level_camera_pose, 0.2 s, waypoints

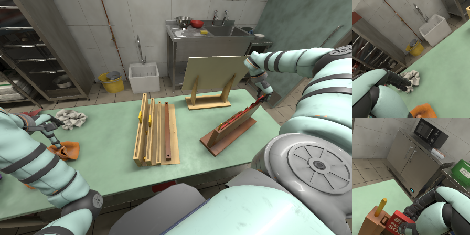R 465 401 478, 21 97 13, 54 -1 -84, 3, tips 13 30 105, 21 46 106, 5 47 105. L -391 366 216, 0 100 0, 48 0 -88, 81, tips 13 10 103, 18 -89 104, 3 -90 105. Base. Head -29 46. Camera 604, 3 77 64, 100 -4 0
R616600370521597513554499416003t500500500i500500500m500500500 L402592304500600500548500412081t500500500i500500500m500500500 B500500500 E500500

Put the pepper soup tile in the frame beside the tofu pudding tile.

R616603369521597513554500416000t503513496i498492496m500495498
